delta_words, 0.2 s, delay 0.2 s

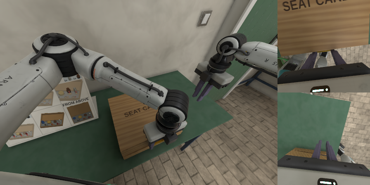R 303 387 342, 0 100 0, 38 0 -93, 20. L 82 450 142, 0 100 1, 93 0 38, 60. Base. Head 8 46. Camera 536, 0 72 69, 100 0 0

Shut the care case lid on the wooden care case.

R right 0 L down 25 away 1 tipaway 0 close 6 B500500500 E500500
